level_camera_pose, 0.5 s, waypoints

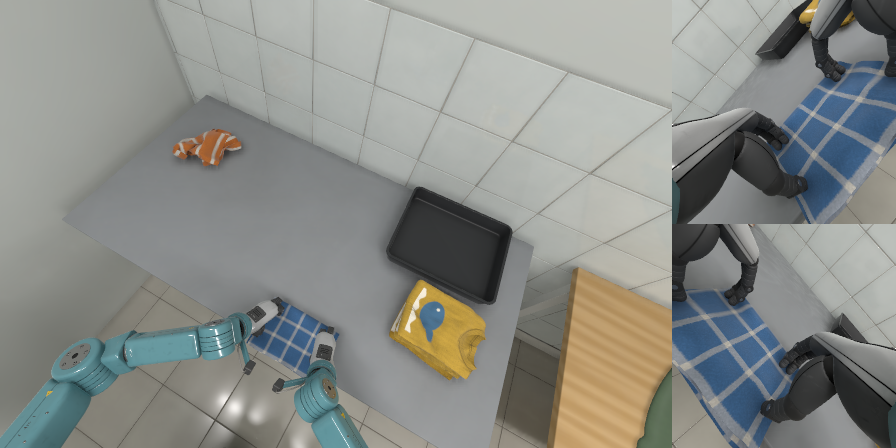R 26 893 90, 0 100 0, 25 0 97, 55, tips 15 11 124, 21 81 125, 4 81 125. L -122 894 167, 1 100 0, -62 1 -78, 55, tips 15 -11 125, 21 -81 125, 4 -82 125. Base. Camera 1692, 6 88 47, 100 -7 0
R506723273500600500525500597055t500500500i500500500m500500500 L469724292501600500438501422055t500500500i500500500m500500500 B500500500

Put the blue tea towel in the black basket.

R506723272500600500525500597056t500499500m499501500 L469724291501600501438501422055i500499500m501500500
